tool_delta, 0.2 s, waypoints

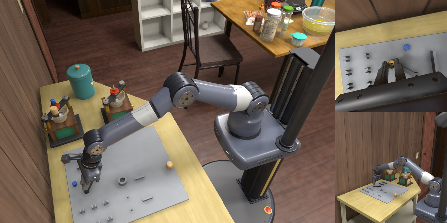R -323 917 515, -33 92 -18, -50 -1 87, 17. Base. Camera 977, 0 71 70, 100 1 0

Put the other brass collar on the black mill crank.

R497500509501499499483 B500500500
